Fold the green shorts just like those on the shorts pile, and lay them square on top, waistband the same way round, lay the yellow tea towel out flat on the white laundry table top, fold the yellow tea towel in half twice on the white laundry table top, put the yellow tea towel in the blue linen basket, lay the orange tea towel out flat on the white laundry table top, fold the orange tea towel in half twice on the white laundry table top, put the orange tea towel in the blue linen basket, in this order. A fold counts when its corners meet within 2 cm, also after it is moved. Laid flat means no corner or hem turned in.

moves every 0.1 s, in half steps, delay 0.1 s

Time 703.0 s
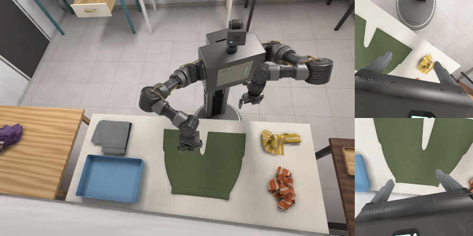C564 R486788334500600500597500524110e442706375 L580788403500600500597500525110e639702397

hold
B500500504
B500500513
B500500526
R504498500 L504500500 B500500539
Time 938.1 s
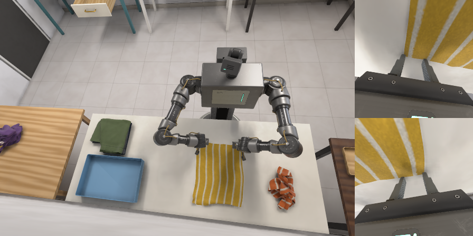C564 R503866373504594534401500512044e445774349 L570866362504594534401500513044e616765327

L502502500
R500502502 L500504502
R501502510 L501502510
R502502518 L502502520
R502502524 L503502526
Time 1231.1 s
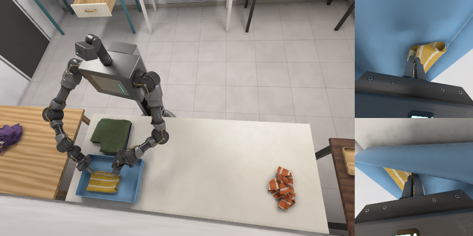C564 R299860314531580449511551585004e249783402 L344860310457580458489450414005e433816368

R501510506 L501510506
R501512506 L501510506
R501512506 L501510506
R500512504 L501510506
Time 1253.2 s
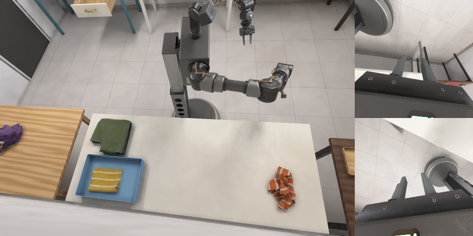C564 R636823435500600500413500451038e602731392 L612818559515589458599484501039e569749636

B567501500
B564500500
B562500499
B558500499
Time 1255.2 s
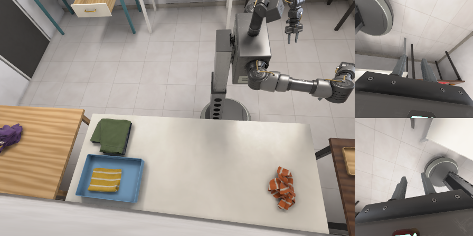C564 R710822426500600500411500454038e672731383 L691817551514589457599484498039e649749628

R503504494 L506502495 B514500454
R501502494500502500500 L504500496 B516500445
B518499438
B520499432
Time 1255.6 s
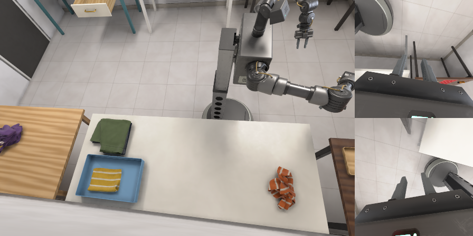C564 R707823405500600500405500468038e661731368 L706818532507589456597484484039e677749613

R498500498 B522499428
L500500498 B523499423
L500500496500502500500 B523498420
B524498418
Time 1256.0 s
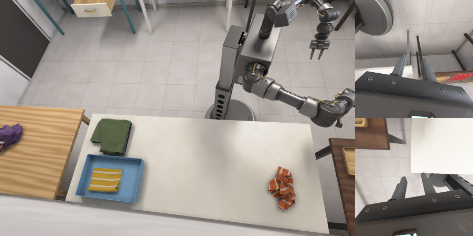C564 R695823376500600500401500490038e641731349 L722818500497589455592484463039e713749585

L498498498 B525498418
B524498420
B523498423
B522498426
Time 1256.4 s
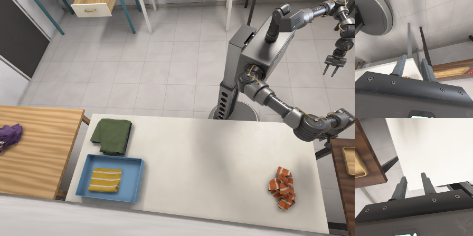C564 R676823348500600500401500514038e617731335 L731818461486589457580484441039e743749546

B520499433
B518499441
L498498504 B516499448
B513499455
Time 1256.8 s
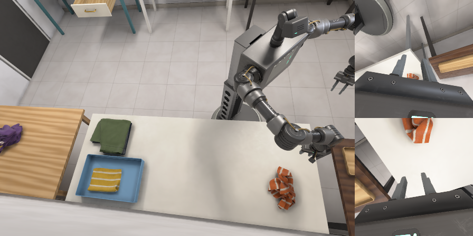C564 R655823329500600500406500533038e596731328 L732818429478589461567484427039e759749512

R502498502 B510499466
B508499476
L500500504500498500500 B505500487
R502498504 L503500506
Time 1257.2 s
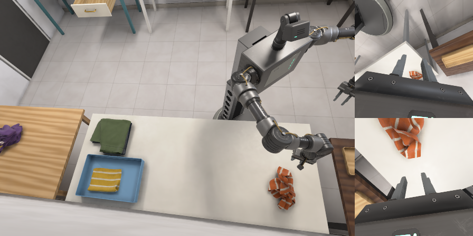C564 R644823321500600500409500542038e587731326 L729818413475589463559484421039e764749497

hold
hold
hold
L498500498
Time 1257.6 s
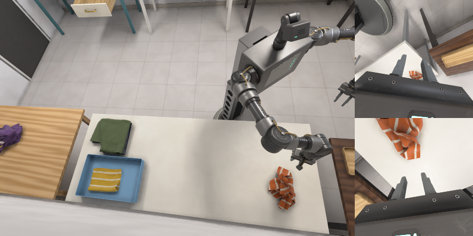C564 R644822321500600500409500542038e587731326 L730818414475589463560484421039e764749497

hold
hold
hold
R498512498
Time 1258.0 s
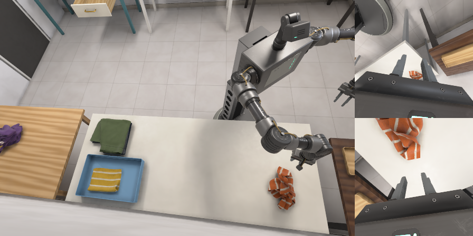C564 R644823321500600500409500542038e587731326 L730818413475589463560484421039e764749497

R495530494
R491550491
R491562489
R491568489
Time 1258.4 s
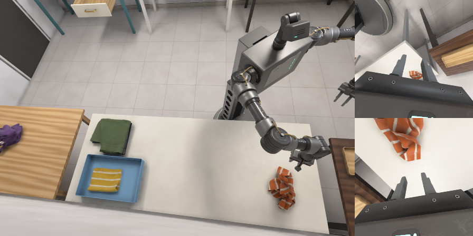C564 R643830320500600500409500542038e587737325 L730818413475589463560484421039e764749497

R493568493500502500500
R495568492
R497568492
R497570492
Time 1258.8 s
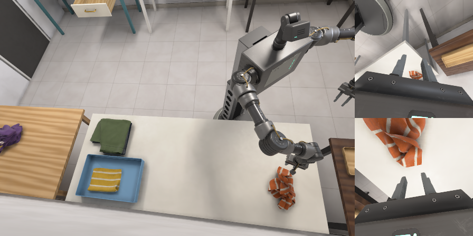C564 R641844318500600500410499543038e589747326 L730818413475589463560484421039e764749497

R499566494
R500554496
R500538496
R500520498
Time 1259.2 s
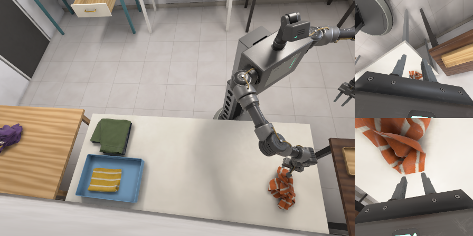C564 R641857316500600500410499543038e591755328 L730818413475589463560484421039e764749497

hold
hold
R498504500
R498510500500502500500
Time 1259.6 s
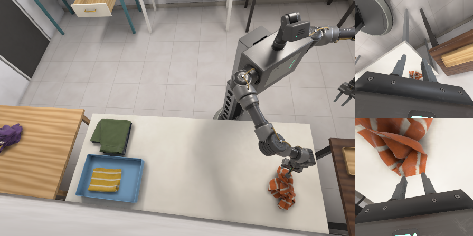C564 R641859316500600500410500543038e591756328 L730818413475589463560484421039e764749497

R496518500500504500500e502508502
R496524500e502508504
R498526500500502498500
R498524500498502500500
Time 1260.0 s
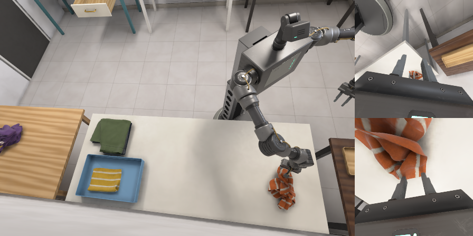C564 R640864316500600500411500545038e592758328 L730818413475589463560484421039e764749497

R500520500498502500500
R500514500
R500508500
hold
